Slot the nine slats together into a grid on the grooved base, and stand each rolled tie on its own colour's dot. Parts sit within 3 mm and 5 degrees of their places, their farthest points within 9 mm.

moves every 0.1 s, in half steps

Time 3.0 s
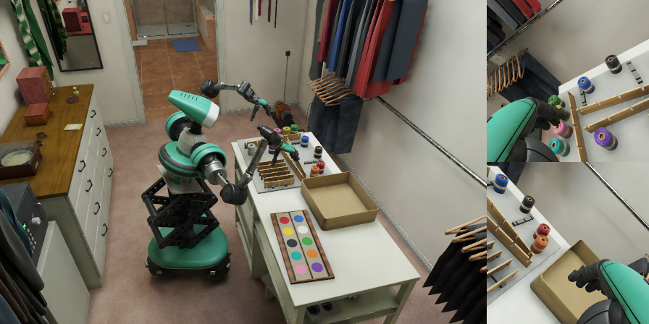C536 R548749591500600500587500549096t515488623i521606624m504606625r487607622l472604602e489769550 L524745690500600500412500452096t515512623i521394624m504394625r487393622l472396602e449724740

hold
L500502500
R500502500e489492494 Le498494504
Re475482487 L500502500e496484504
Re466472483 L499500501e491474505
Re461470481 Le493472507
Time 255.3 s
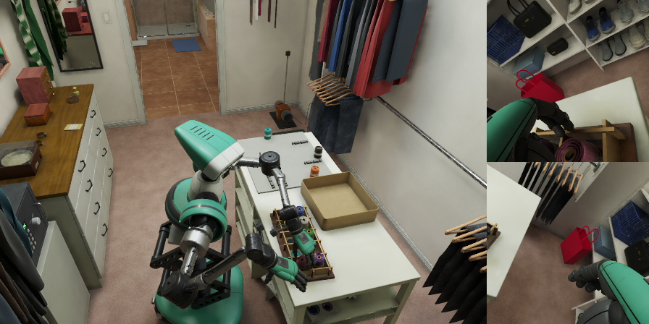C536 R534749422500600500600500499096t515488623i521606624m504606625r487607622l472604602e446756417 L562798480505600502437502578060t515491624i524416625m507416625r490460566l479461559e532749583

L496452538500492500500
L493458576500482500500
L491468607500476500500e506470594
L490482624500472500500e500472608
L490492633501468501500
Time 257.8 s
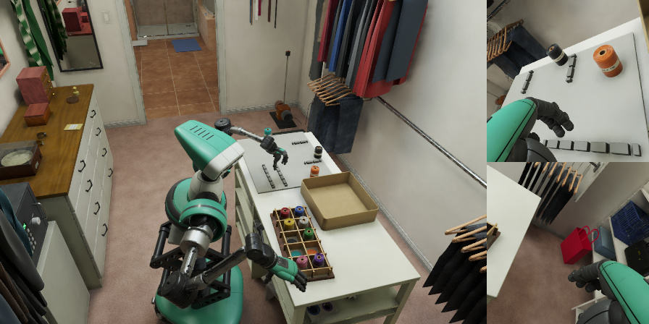C536 R533749422500600500600500499096t515488623i521606624m504606625r487607622l472604602e446756417 L550789636499600501434500425060t515491624i524416625m507416625r490460566l479461559e470754673

L490500633501452501500
L490500633500452500500e462514502
L490500633501454499500e467512502
L490500633501454499500e477510502
L490498633501456499500e487504501
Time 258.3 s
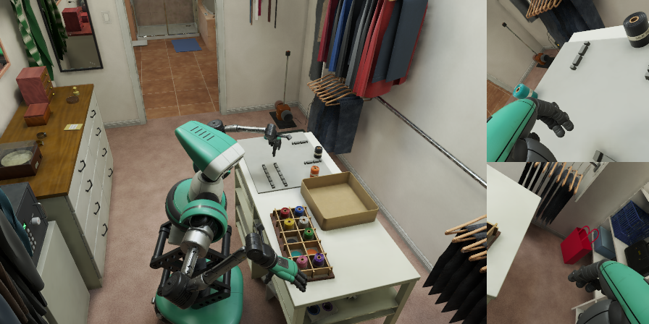C536 R534749422500600500600500499096t515488623i521606624m504606625r487607622l472604602e447756417 L547789670499600500470500405060t515491624i524416625m507416625r490460566l479461559e460757674

Re494492500 L490500633501458499500e497502500
L490500633503458500500e506500500
L491500631501458499500
L491502631501460499500
L493500633501464499500
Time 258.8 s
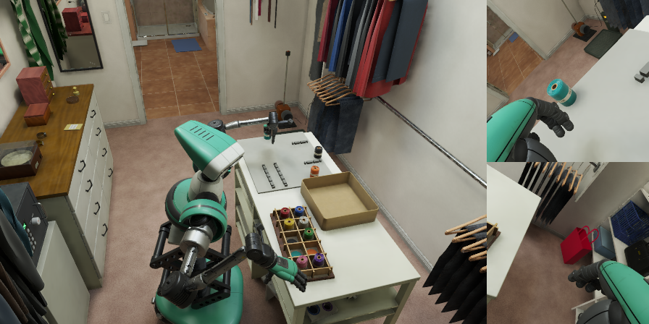C536 R533749422500600500600500499096t515488623i521606624m504606625r487607622l472604602e446756417 L544789704500600499507499400060t515491624i524416625m507416625r490460566l479461559e462757674

L491500631503466500500
L492502628503468500500
L492504626503470500500
L494506613503474497500
L496508595503480497500e566482487
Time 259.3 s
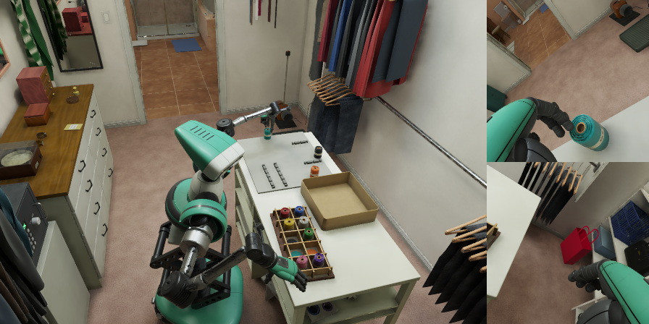C536 R534749422500600500600500499096t515488623i521606624m504606625r487607622l472604602e446756417 L542790736500600498534498406060t515491624i524416625m507416625r490460566l479461559e476754672

L496512565503486500500e553484485
L499514538503492500500
L501512516503496500500
hold
hold
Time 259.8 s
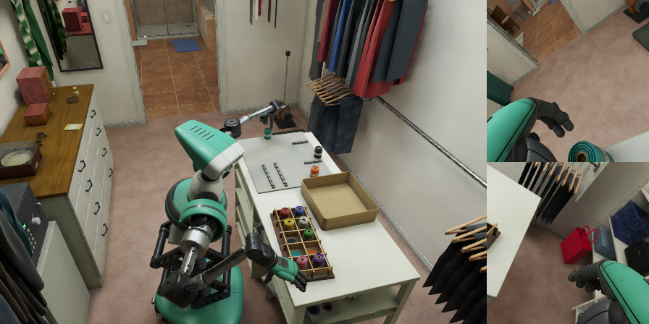C536 R534749422500600500600500499096t515488623i521606624m504606625r487607622l472604602e446755417 L541793746500600499541499409060t515491624i524416625m507416625r490460566l479461559e484752670

hold
L500506500
L500514500501500499500
L500522500
L499526501
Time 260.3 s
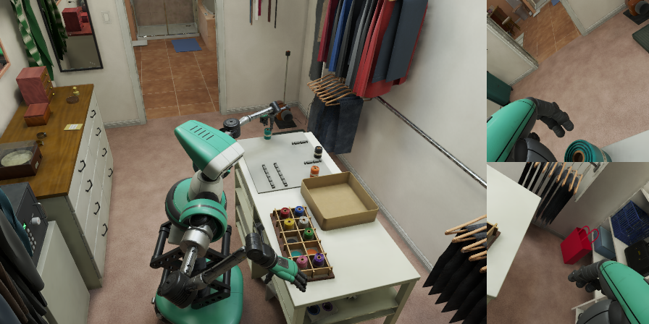C536 R534749422500600500600500499096t515488623i521606624m504606625r487607622l472604602e446755417 L541795746501600500541500409060t515491624i524416625m507416625r490460566l479461559e483753670

L500528500
L500526500
L500520500
L500512500
L500506500
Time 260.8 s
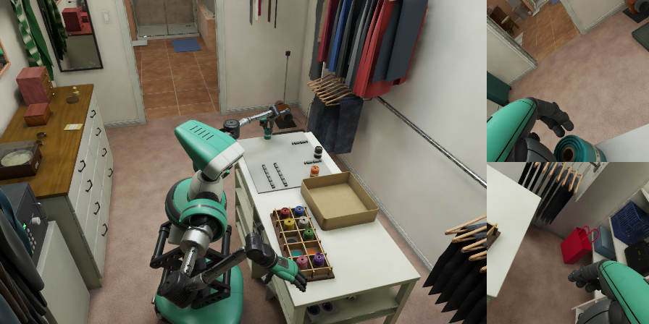C536 R534749422500600500600500499096t515488623i521606624m504606625r487607622l472604602e446755417 L541801746501600500541500409060t515491624i524416625m507416625r490460566l479461559e483754670

hold
hold
hold
Lt500493500i500506500m500506500
Lt500489500m500511500
Lt500494500m500505500
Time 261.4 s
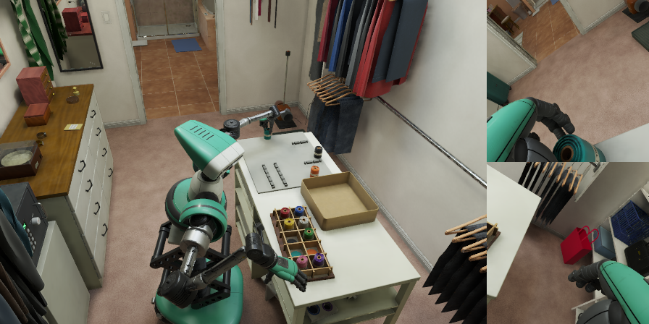C536 R534749422500600500600500499096t515488623i521606624m504606625r487607622l472604602e446755417 L541802746501600500541500409046t515483624i524421625m507424625r490460566l479461559e483754670

Lt500496500i500505501m500505500
Lt500497500
Lt500499500i500501500m500502500
Lt500495499i500502499m500503499r500500498l500500499
Lm500504499r500500497l500500497
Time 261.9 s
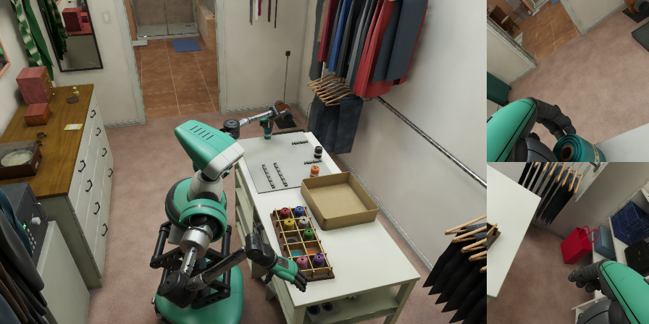C536 R534749422500600500600500499096t515488623i521606624m504606625r487607622l472604602e446755417 L541802746501600500541500409039t515480624i524426625m507426625r490460565l478461559e483754670

L500498500
L500496500t500497500i500501500r500500497l501499498
L500486500r500499498l501499498
L500470500i500501500r500499498
L501448489500506500500t500497500i500502500m500503500
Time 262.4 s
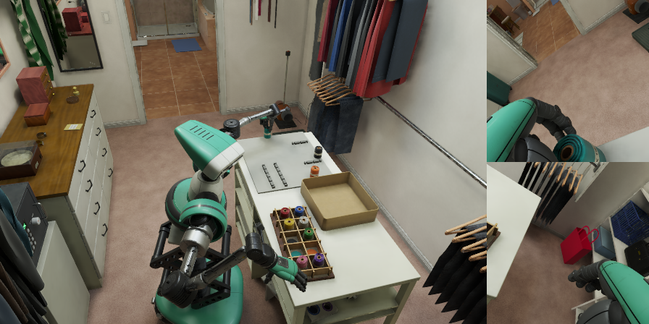C536 R534749422500600500600500499096t515488623i521606624m504606625r487607622l472604602e446755417 L541797746501600500541500409036t515478624i524427625m507428625r490459561l479460555e483754670

L503424470500514500500t500498500i500501500
L503420438500520500500
L507430400500526500500r500500501l500500501
L508452372500532500500r500500502
L509470360499536501500t500499500l500501502
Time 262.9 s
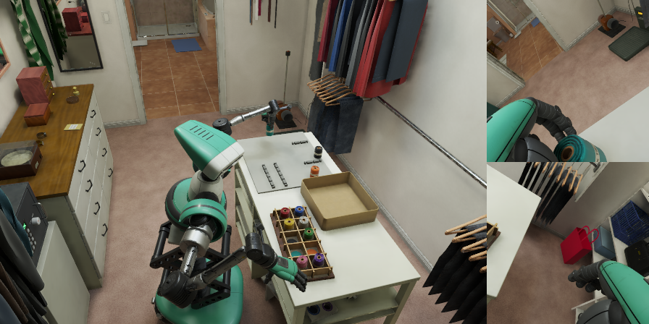C536 R533749422500600500600500499096t515488623i521606624m504606625r487607622l472604602e446755417 L543781724501600501519501402035t515478624i524428625m507429625r490459562l479460556e469754673

L509486355497538503500r500500502
L511494353496540501500e463514504
L511500353496542501500l500500501e472514501
L509500355499544501500e482510500
L511498353499544501500r500500501e490502501
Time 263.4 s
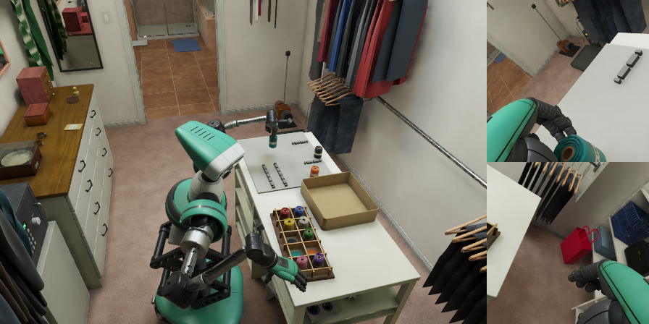C536 R534749422500600500600500499096t515488623i521606624m504606625r487607622l472604602e446756417 L546779687501600502483502402035t515479625i524428625m507430625r490459564l478461558e460757674

L510500352496546501500e501498501
L510502352496548501500e511496501
L511502353497550503500e520492501
L511502353499550501500e533488500
L511500353499550501500
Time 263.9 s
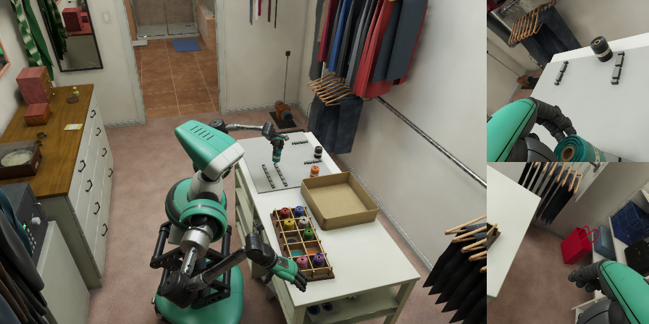C536 R534749422500600500600500499096t515488623i521606624m504606625r487607622l472604602e446756417 L548779649501600501444502417035t515479625i524428625m507430625r490459565l478461558e464756674

L510502352496550501500
L510502352496552501500
Re501500501 L511502353499552501500e570468485
L512500352499552501500e579464477
L511498350499552501500e585460469
